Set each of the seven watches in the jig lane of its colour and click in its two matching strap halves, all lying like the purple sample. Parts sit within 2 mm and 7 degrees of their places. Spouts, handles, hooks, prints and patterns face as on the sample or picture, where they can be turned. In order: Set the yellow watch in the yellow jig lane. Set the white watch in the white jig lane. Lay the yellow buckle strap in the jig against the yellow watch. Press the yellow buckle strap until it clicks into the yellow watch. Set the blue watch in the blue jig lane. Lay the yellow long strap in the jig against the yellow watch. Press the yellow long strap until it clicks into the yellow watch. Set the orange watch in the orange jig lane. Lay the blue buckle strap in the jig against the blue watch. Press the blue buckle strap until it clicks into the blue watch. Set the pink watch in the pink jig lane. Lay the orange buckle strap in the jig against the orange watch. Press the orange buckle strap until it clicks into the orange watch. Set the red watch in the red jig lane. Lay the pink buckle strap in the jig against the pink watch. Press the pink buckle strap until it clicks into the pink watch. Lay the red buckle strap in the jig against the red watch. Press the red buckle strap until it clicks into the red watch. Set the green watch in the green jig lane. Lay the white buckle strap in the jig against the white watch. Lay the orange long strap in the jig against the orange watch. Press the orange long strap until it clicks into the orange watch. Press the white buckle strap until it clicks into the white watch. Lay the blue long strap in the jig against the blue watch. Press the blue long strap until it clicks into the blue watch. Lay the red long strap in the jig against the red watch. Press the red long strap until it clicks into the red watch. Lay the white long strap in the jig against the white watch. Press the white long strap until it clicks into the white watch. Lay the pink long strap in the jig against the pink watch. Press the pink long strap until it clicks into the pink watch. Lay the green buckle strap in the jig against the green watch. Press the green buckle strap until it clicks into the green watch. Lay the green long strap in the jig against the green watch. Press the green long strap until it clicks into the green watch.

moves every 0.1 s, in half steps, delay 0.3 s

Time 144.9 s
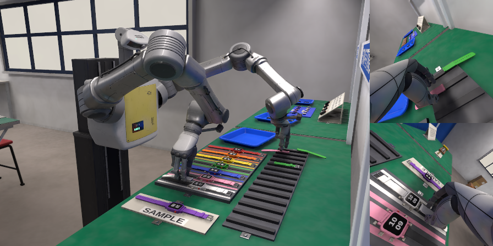C514 R500605480491600505451500413016t516534634i526566635m506566635r489546560e487503443 L608604553500600500452500412029t515472634i526427636m506427635r489457571e565508597

R497498489501496496500t501511497
R496500480502494491500t501511497
R495502485502496491500t501511497
R498504492t501511497
R500506500t501511497
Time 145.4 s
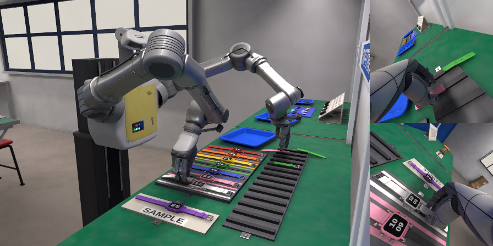C514 R500605479493600505452501412016t516534634i526566635m506566635r489546560e487503442 L608604553500600500452500412029t515472634i526427636m506427635r489457571e565508597

R500506500t501511497
R499504502t500511497
R499502502t500511497
Rt500511497
R498500501t500508498i499496499m500497499
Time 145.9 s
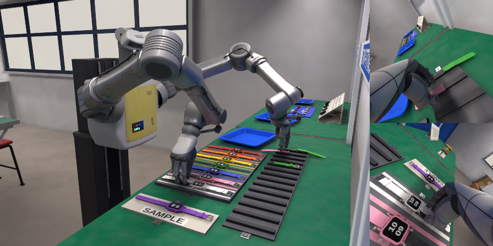C514 R500606477496600505453503412016t516534634i526566635m506566635r489546560e485503440 L608604553500600500452500412029t515472634i526427636m506427635r489457571e565508597

R498502499t500503500i500499500m500499500
Rt500499500i500501500m500501500
hold
Rt500499500i500501500
R496488499t500499500i500501500m500501500
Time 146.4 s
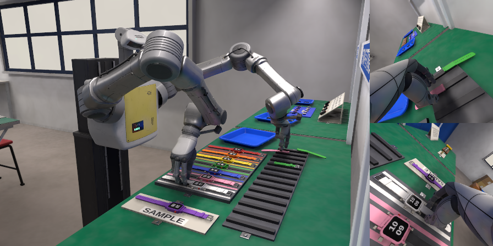C514 R500607478496600505453503412017t516534635i526567636m506567636r489546560e485504440 L608604553500600500452500412029t515472634i526427636m506427635r489457571e565508597

R498478499498500501500t500497500i500503500m500503500
R501474489489500503500t499496500i500505500m500505500r500499503e503480516
R504478480478498504500r500499506
R505490475472498504500m500503500r500499507
R507502475474500504500r500499506 L498500501
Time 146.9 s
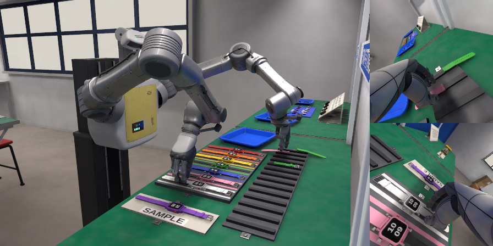C514 R500604477496600504453502412022t515531634i526569636m506569635r489546560e485503440 L608604552500600500452500412029t515472634i526427636m506427635r489457571e565508597

R507510481482500503500r500499505 L498506501500502500500
R505514488r500499504 L496510501500504500500
R503518495r500499502 L496514501
R501522498 L498514501t500498500i500503500m501502500
R503530497 L499514498t501494500i500506500m501505500
